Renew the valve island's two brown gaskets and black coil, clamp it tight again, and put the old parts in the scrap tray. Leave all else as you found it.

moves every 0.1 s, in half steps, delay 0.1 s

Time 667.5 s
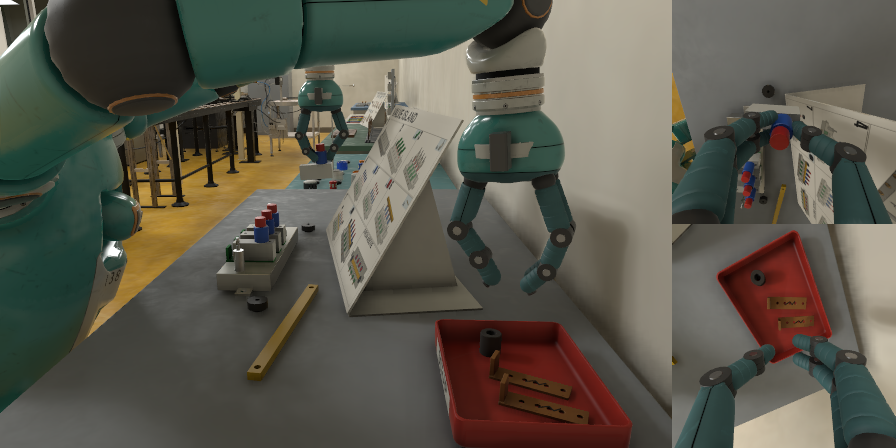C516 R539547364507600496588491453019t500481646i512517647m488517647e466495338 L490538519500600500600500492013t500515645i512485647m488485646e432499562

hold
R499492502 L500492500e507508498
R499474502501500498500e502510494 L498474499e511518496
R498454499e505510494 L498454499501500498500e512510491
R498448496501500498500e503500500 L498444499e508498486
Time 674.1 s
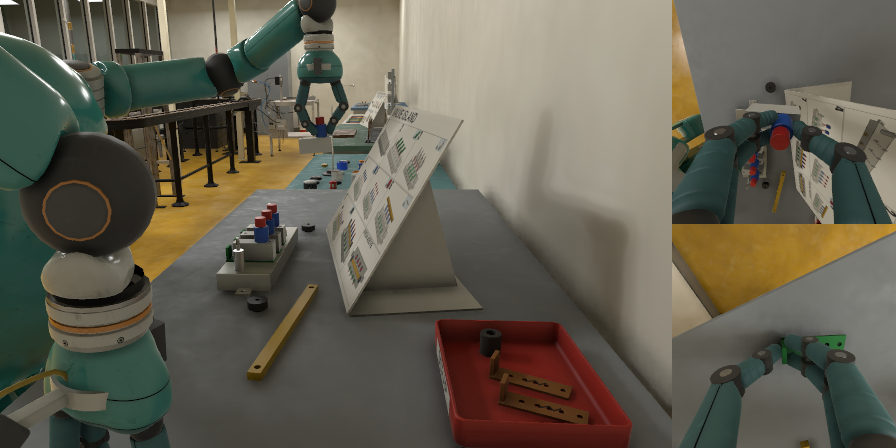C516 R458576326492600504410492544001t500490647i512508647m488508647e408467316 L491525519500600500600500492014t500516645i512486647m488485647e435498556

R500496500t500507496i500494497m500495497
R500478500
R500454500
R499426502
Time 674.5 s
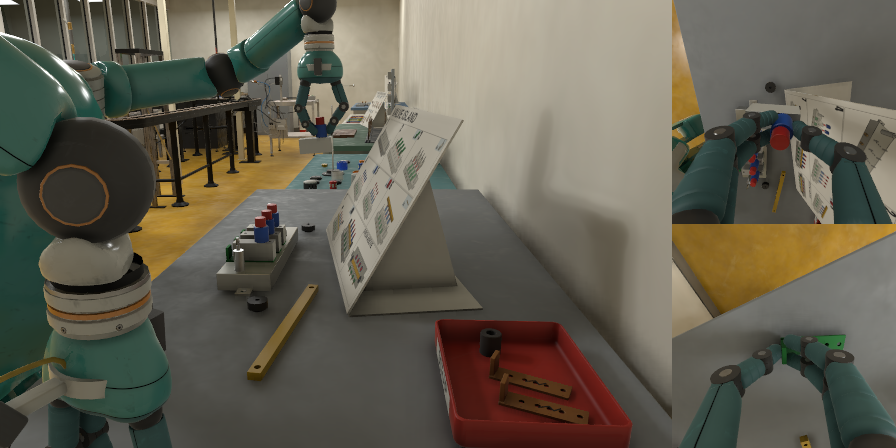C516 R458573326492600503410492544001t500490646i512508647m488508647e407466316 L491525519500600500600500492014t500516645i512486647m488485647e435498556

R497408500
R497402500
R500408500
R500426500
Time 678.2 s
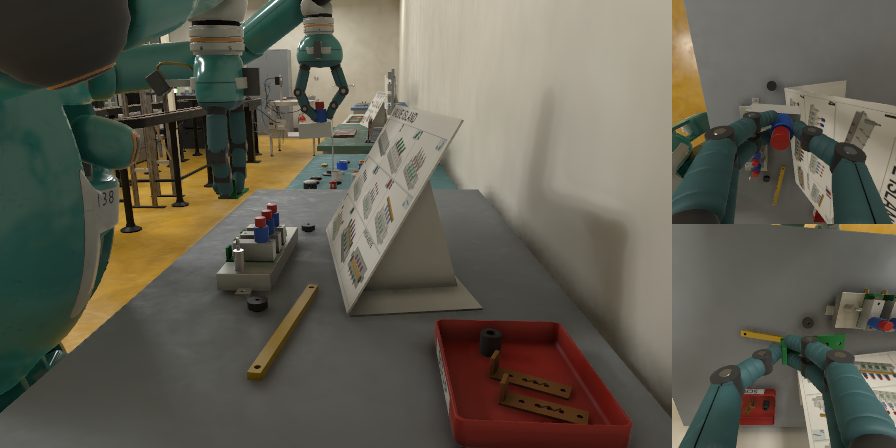C516 R465532404499600501498499600001t500490646i512508647m488508647e459491335 L491517519500600500600500492014t500516645i512486647m488485646e432490552

R493492632501556498500e558470630
R490494629501554498500e544478631
R485496628501554498500
R480496629502554497500
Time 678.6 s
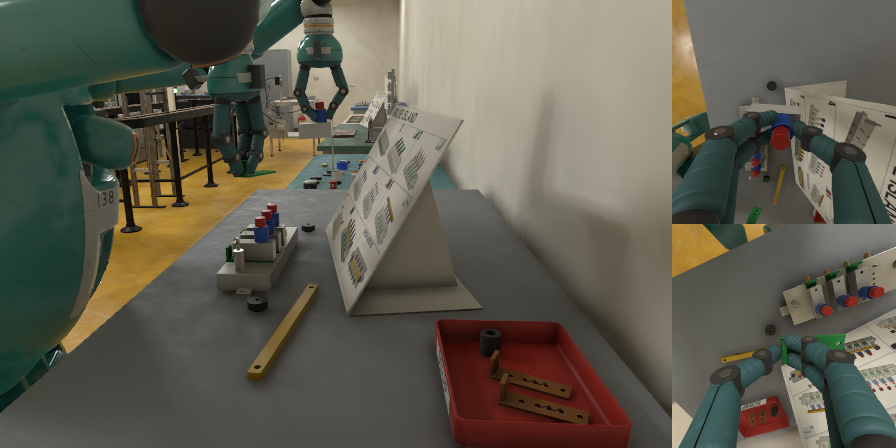C516 R464531433501600501538499592001t500490646i512508647m488508647e474487364 L491517519500600500600500492014t500516645i512486647m488485646e432490552

R477500629502556497500
R477510627504560498500
R476526624504564498500
R479550614505570497500
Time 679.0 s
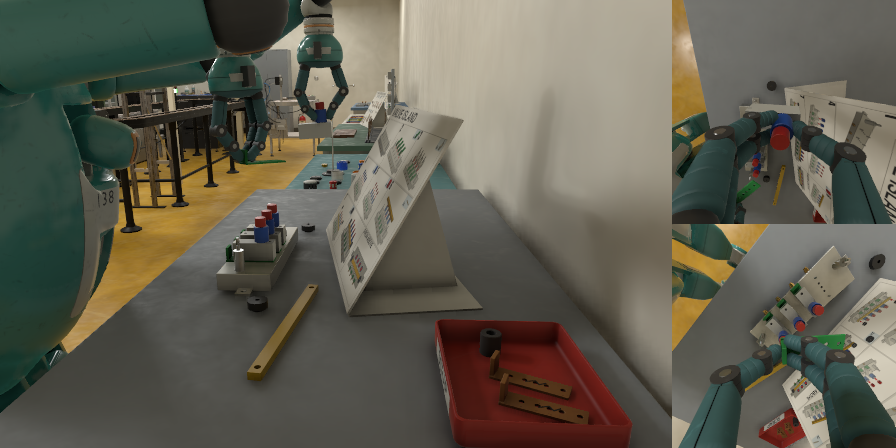C516 R460531465504600500576497565001t500490646i512508647m488508647e476483393 L491517519500600500600500492014t500516645i512486647m488485646e432490552

R484570602505574497500
R488592577505570497500
R492604552505564497500
R497590526505548497500
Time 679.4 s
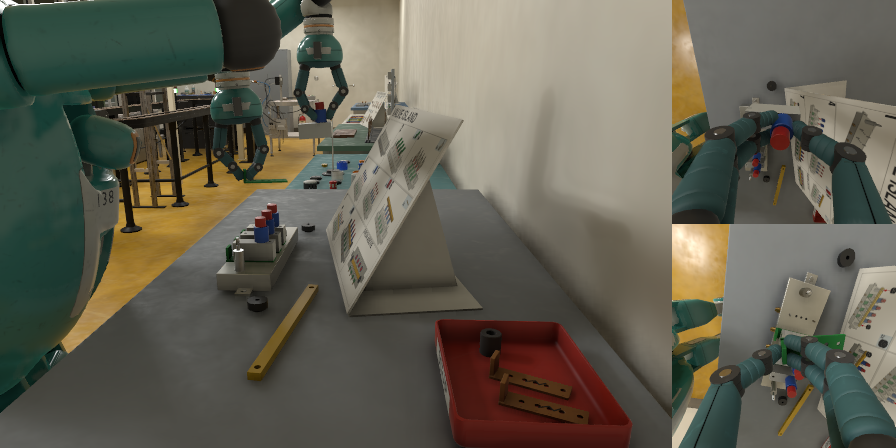C516 R456545486507600499598493518001t500490646i512508647m488508647e471489415 L491517519500600500600500492014t500516645i512486647m488485646e432490552

R500566510504532498500e497530508
R502534501504516498500
R500512500
hold
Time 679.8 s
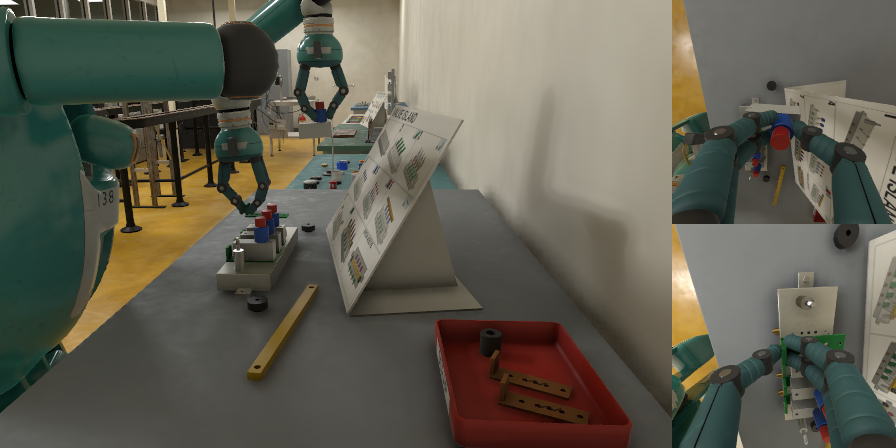C516 R456560490509600499599491491001t500490646i512508647m488508647e470496419 L491517519500600500600500492014t500516645i512486647m488485646e432490552

hold
R501510498
R503520500499498502500
R502524501497498500500
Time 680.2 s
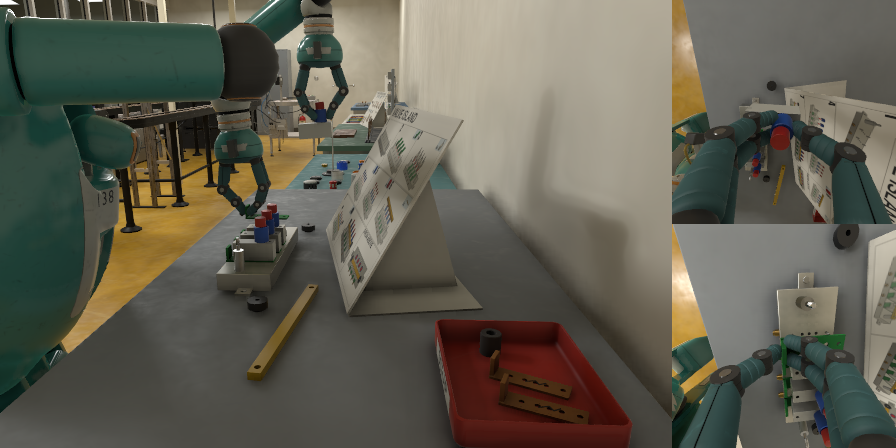C516 R456561490509600500599491491001t500490646i512508647m488508647e470497418 L491517519500600500600500492014t500516645i512486647m488485646e432490552

R500522503498498499500
R500518500498498499500
R500516500
R500514500
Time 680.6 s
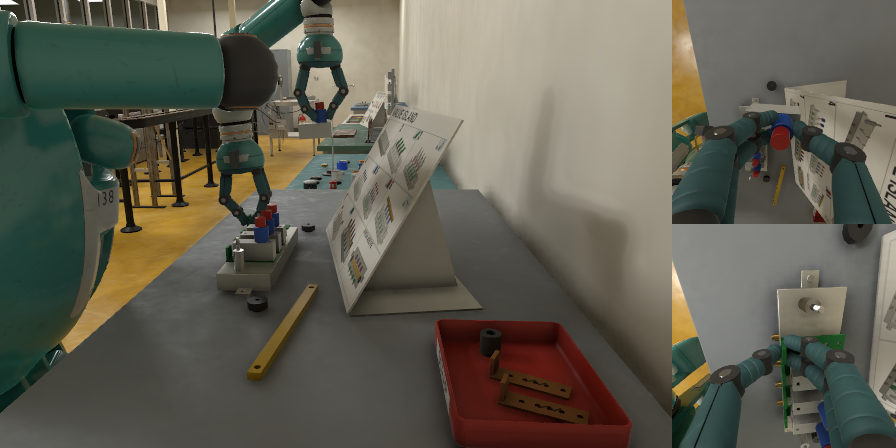C516 R456566490509600499599491493001t500490646i512508647m488508647e469499419 L491517519500600500600500492014t500516645i512486647m488485646e432490552

R500512500
R500512500
R500512500
R500508500
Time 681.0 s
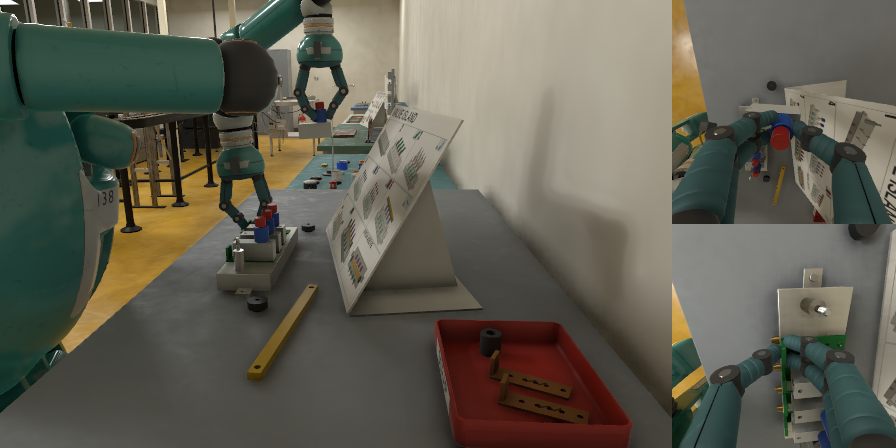C516 R456569490509600499599491493001t500490646i512508647m488508647e469501420 L491517519500600500600500492014t500516645i512486647m488485646e432490552

hold
hold
Rt500501500i500500499m500500501
Rt500501500i500500499m500500501
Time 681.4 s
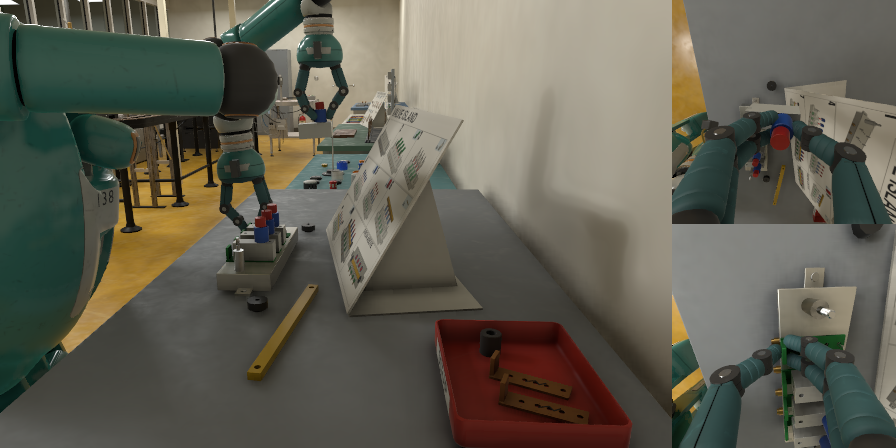C516 R456570490509600499599491493001t500490646i512508647m488508647e469502420 L491517519500600500600500492014t500516645i512486647m488485646e432490552

Rt500499500i500501500m500501500
Rt500498500i500501500m500501499
Rt500497499i500503500m500503499
Rt500496500i500504500m500504500
Rt500494500i500507500m500507500 Li500509497m500511495
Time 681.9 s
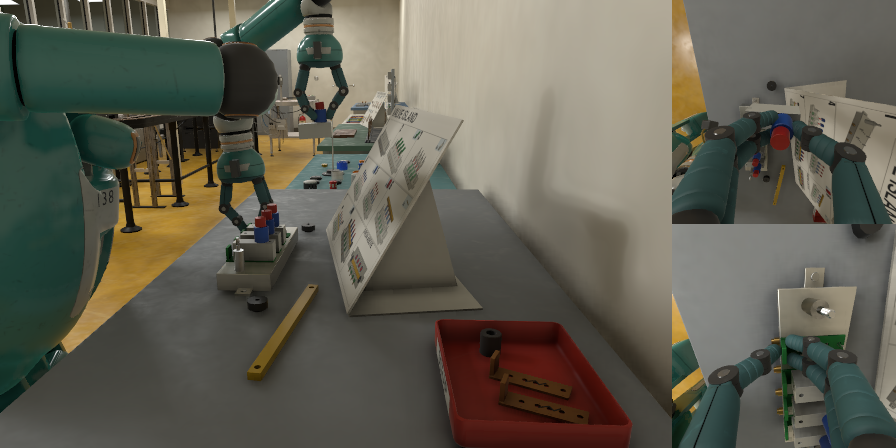C516 R456570490509600499599491493004t500488646i512510647m488510647e469502420 L491517519500600500600500492014t500516645i512486647m488485646e432490552

Ri500505500m500505500
hold
hold
R500496500
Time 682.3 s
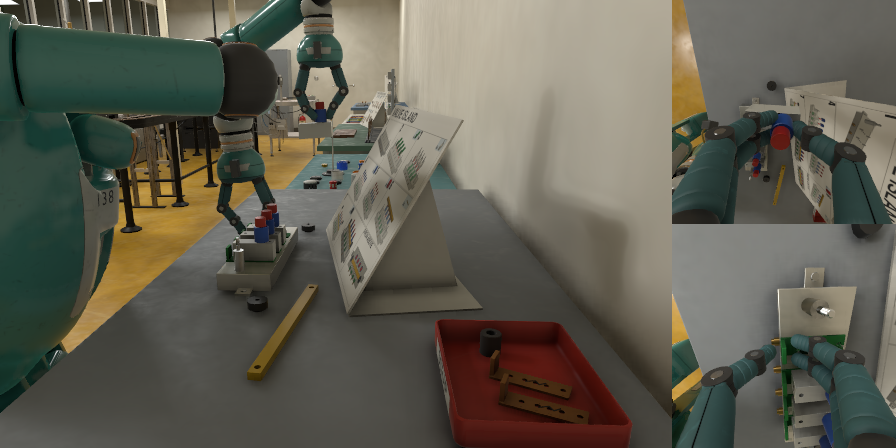C516 R456570490509600499599491493016t500482646i512516647m488516647e469502420 L491517519500600500600500492014t500516645i512486647m488485646e432490552

R500476500500496500500
R498454499499490502500
R498454496498470503500
R500468490496446502500
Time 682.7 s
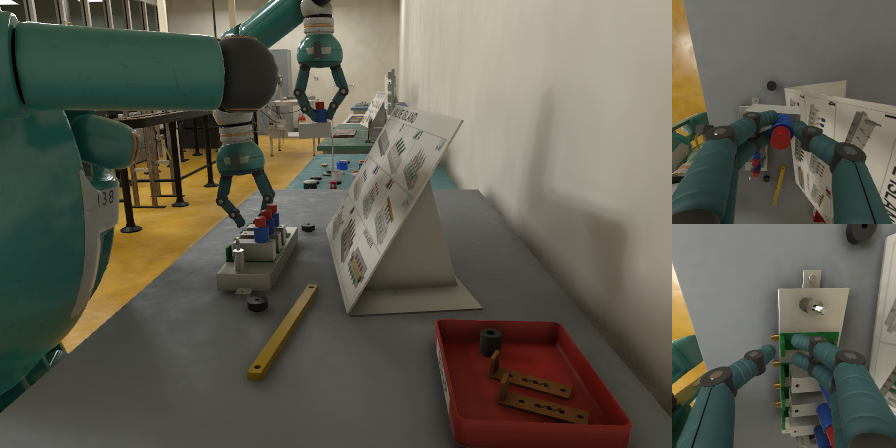C516 R456566490509600499599491495017t500482646i512516647m488516647e469499419 L491517519500600500600500492014t500516645i512486647m488485646e432490552

R500476480496424502500
R502478471495408503500e512480471 L497502498
R501480463493400502500e514480466 L488516483e493498509
R501482460493396502500e514486463 L476536466e485492516
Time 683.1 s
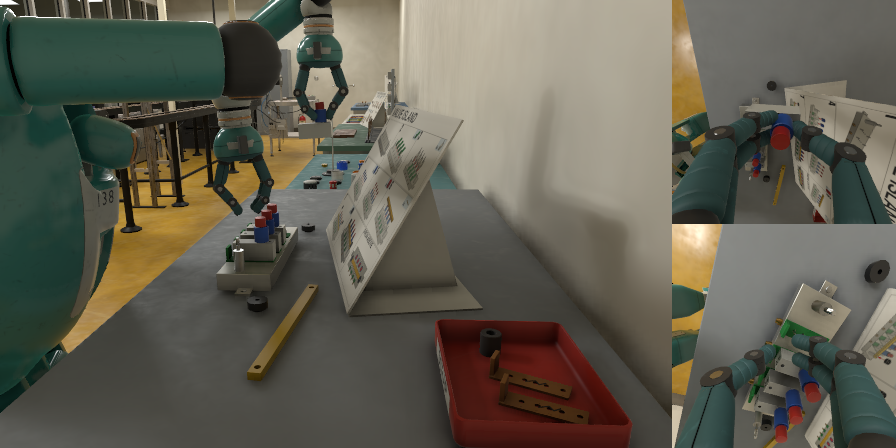C516 R456558486507600499588494548017t500482646i512516647m488516647e471495415 L490518519500600500600500492014t500516645i512486647m488485646e432490552

R501484457493396502500e514490460 L464556449e482486519
R501482457495396503500e512490459 L455570437e486500514
R501484457495396503500e509492459 L449580429499500502500e497524508
R502484458495396503500 L447584428e503540500
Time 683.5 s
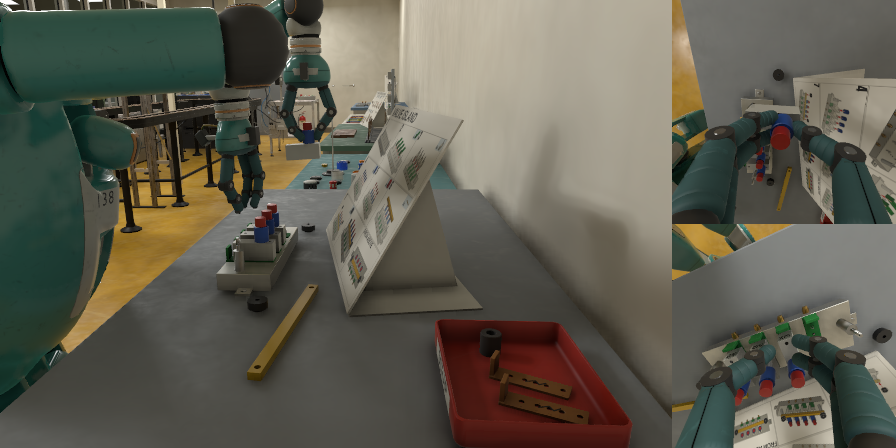C516 R456555477505600500529499596017t500482646i512516647m488516647e474492406 L483529509500600501600500492014t500516645i512486647m488485646e429489555

R501484457495398503500 L451584433497500500500e507544495
R502486456496398502500 L456580440
R502486456498396503500 L469566455
R502486456498398503500 L481548472499502502500
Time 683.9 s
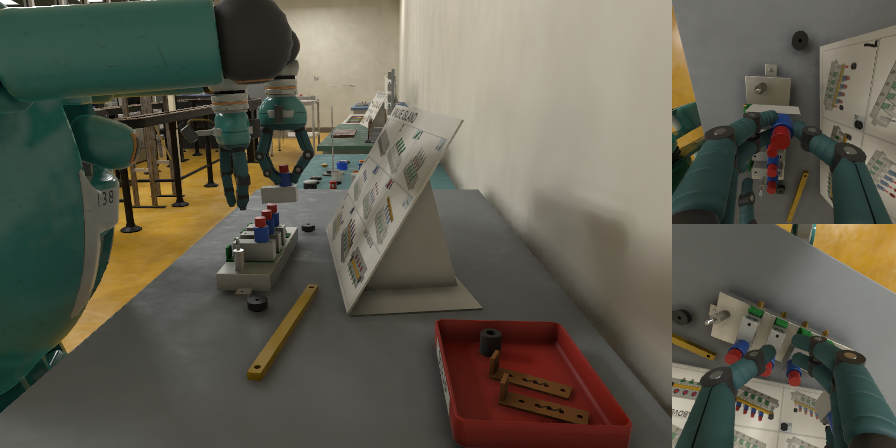C516 R456551468503600500454502589017t500482646i512516647m488516647e476491397 L473547494500600500600500492014t500516645i512486647m488485646e430498555

R502486458499406502500 L491524488
R500488464499414502500 L497506498
R499490469499426502500
R500492474499440502500
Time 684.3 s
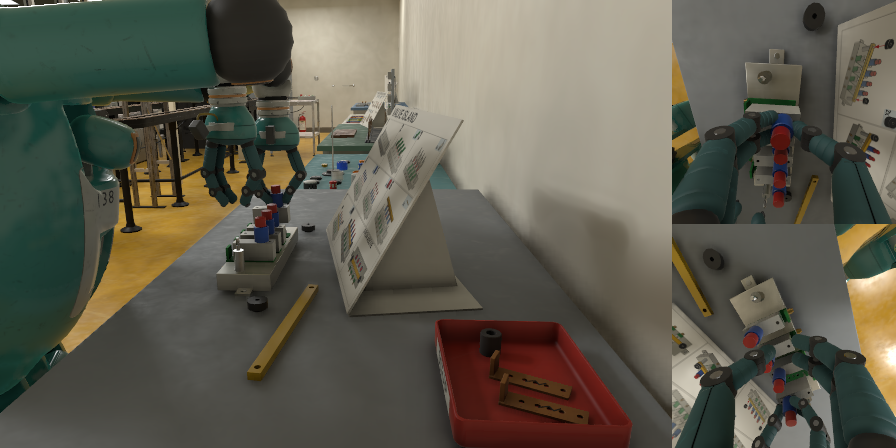C516 R456548459501600500407501537017t500482646i512516647m488516647e477491387 L470554491500600500600500491014t500516645i512486647m488485646e431502554

R501496486500464500500e500492484
hold
R500500500
hold
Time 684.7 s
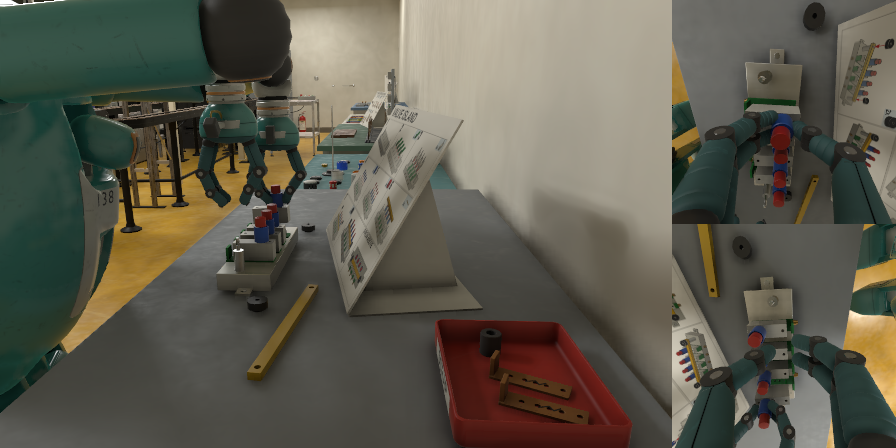C516 R456547455500600500400500509017t500482646i512516647m488516647e477490383 L470554491500600499600500491014t500516645i512486647m488485646e431502554

L500502500
L500512500499498502500
L499524502499498504500
L500524503
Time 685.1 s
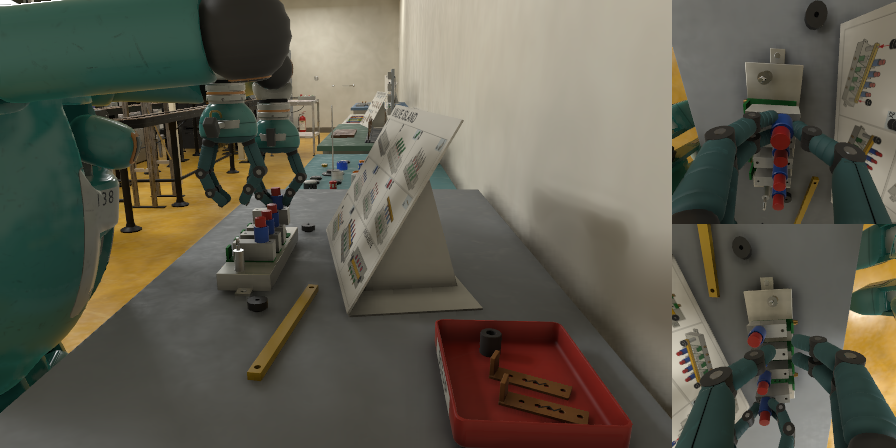C516 R456547455500600500400500509017t500482646i512516647m488516647e477490384 L470556491499600499600501492014t500516645i512486647m488485646e430503554

L502518501
L501516498
L498514499
hold
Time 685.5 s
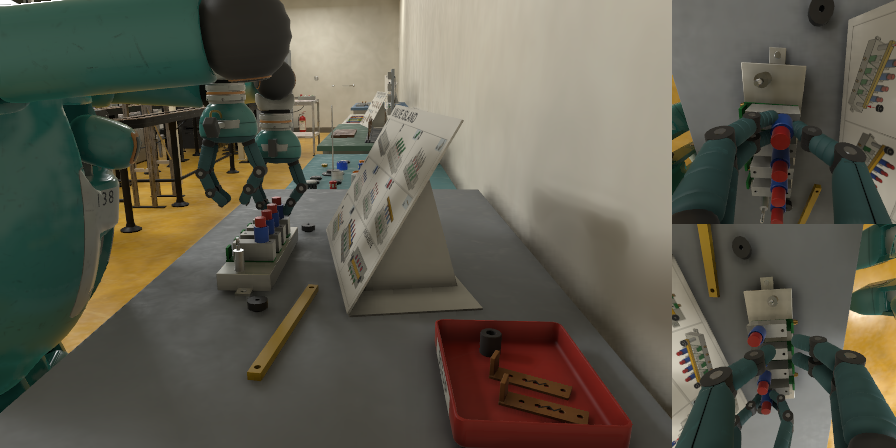C516 R456547455500600500400500509017t500482646i512516647m488516647e477490384 L470560491498600499600502492014t500516645i512486647m488485646e430506553

hold
Rt500497500i500504500m500504500 L502502501t500491496i500507497m500507497
Rt500495500i500505500m500505500 Lt500497499i500502499m500503499
Rm500505500 Lt500501500i500499500m500499500
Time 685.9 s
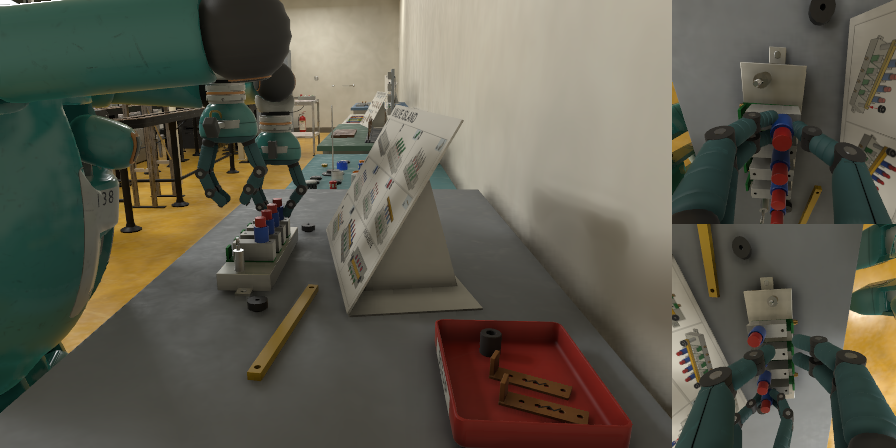C516 R456547455500600500400500509020t500481646i512518647m488518647e477490384 L470561491498600499600502492014t500516645i512486647m488485646e430506553

Lt500502500i500498500m500498500
Lt500503500i500497500m500497500
Lt500504500i500496500m500496500
Lt500505500i500495500m500495500
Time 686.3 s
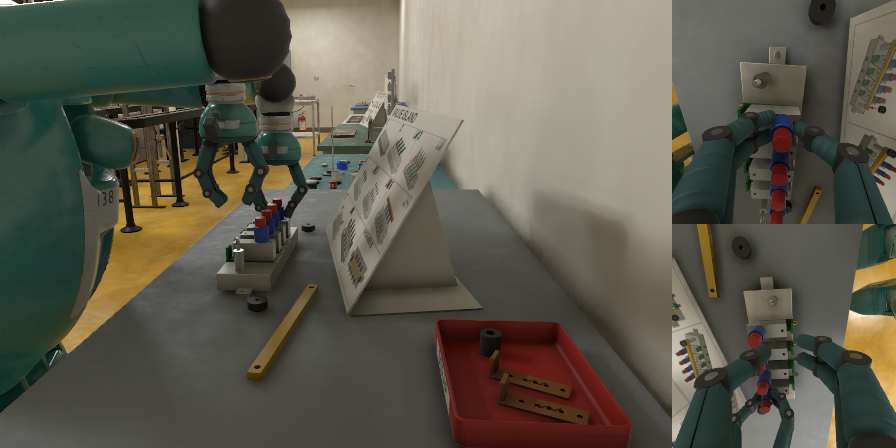C516 R456547455500600500400500509027t500477646i512521647m488521647e477490384 L470561491498600499600502492019t500519646i512483647m488482646e430506553

Lt500503500m500497500
hold
hold
R501500496 L500496500
R505506474 L500482500
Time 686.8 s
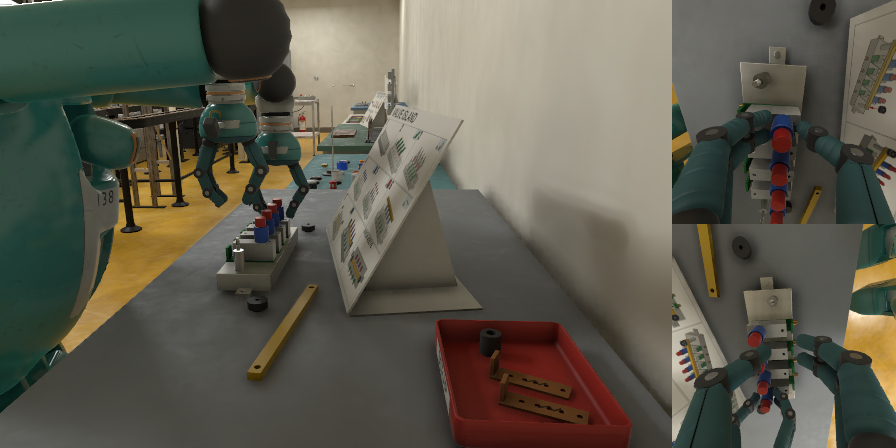C516 R456547455500600500400500509027t500477646i512521647m488522647e477490384 L470561491498600499600502492027t500523646i512479647m488479646e430506553

R514514447500502500500 L500466500
R523524419500506500500 L498454499
R528530397500506500500 L501448496
R529532385500506500500 L505444481500502500500
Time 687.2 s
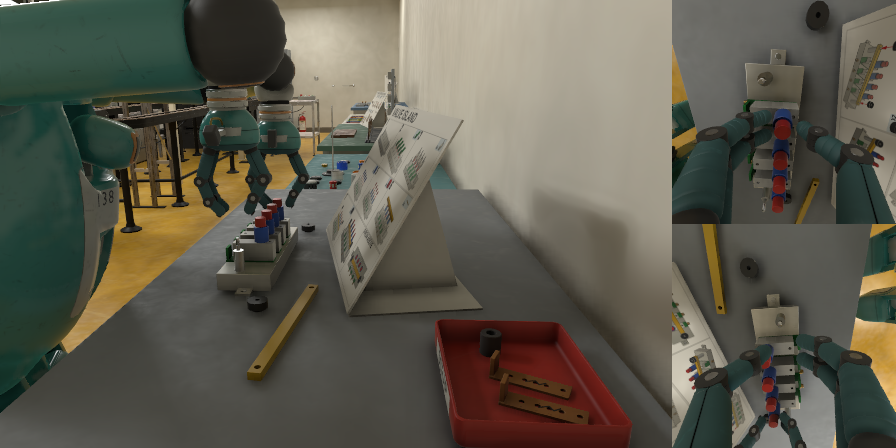C516 R458549447500600500401500510027t500477646i512521647m488522647e476492372 L470556491498600499600502492027t500523646i512479647m488479646e431503554

R530532384500506500500 L511448460500504500500
R530534384497508500500 L523470426500506500500
R532534382497508500500e437490389 L533496394500508500500
R532534382500506500500 L538520377501508498500
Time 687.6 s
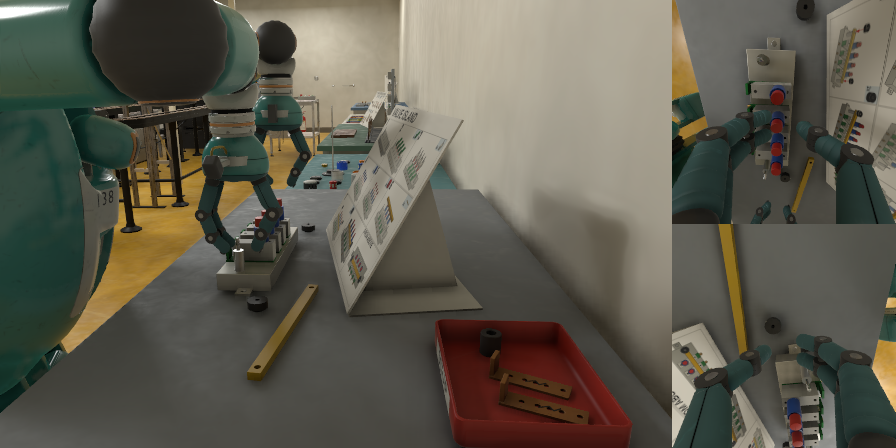C516 R465557420500600500401500516027t500477646i512521647m488522647e467494345 L473544482498600499599502489027t500523646i512479647m488479646e437498546

R532532382500506500500 L538532374501508498500e552506388
R529530385498506499500 L537540376501508498500
R527528394498506499500 L536546380500508497500
R522522418 L534558389500508497500
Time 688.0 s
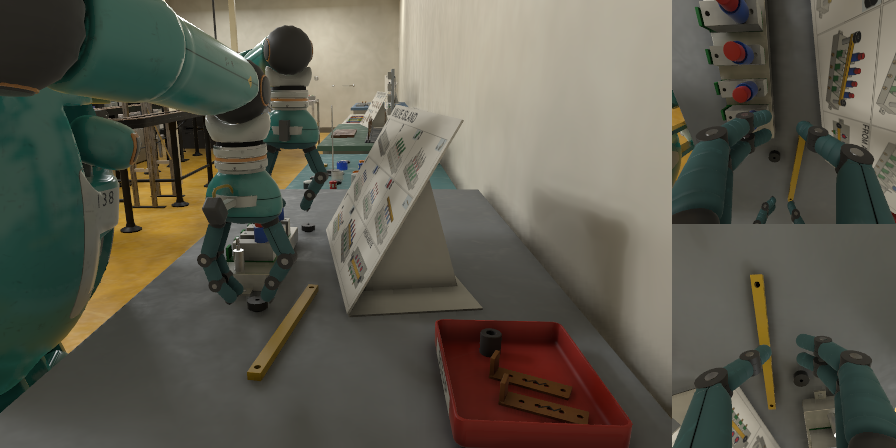C516 R471564394500600500402500521027t500477646i512521647m488522647e450491325 L481550455498600500599502483027t500523646i512479647m488479646e448500521

R515516443500504500500 L530568404500508497500
R508508471 L521566435498506496500
L510556467498504496500
L506534489
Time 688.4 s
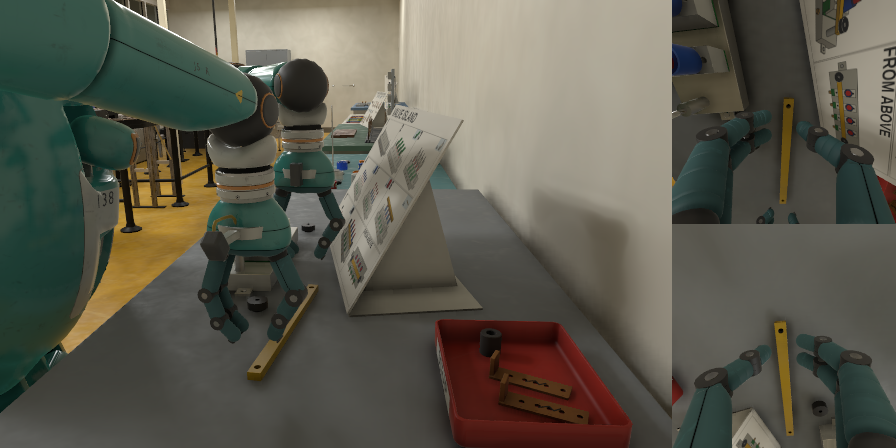C516 R475568381500600500403499523027t500477646i512521647m488522647e441488318 L487564435499600500598501478027t500523646i512479647m488479646e451506500

hold
hold
hold
R502524497500496500500 L501520506500498500500
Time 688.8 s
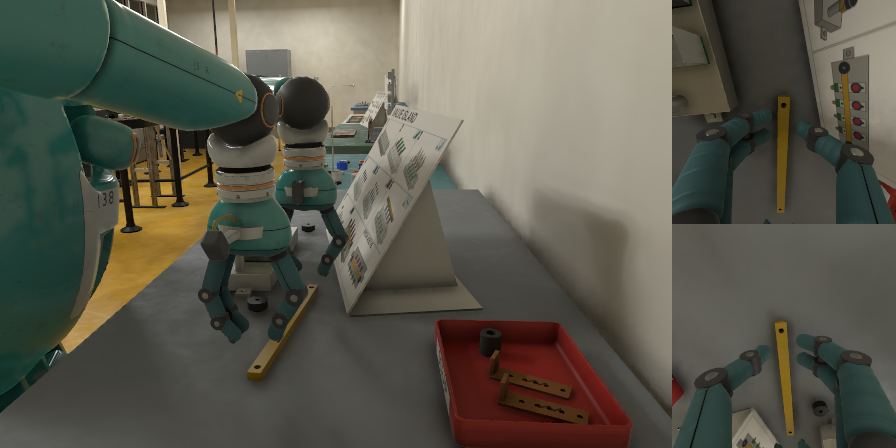C516 R475568381500600500403500524027t500477646i512521647m488522647e441488318 L488568433500600500597500477027t500523646i512479647m488479646e450508498

R502544494500494500500 L501538508500496500500
R501548496 L499542507
R501536498 L500534503
R500520500 L500520500
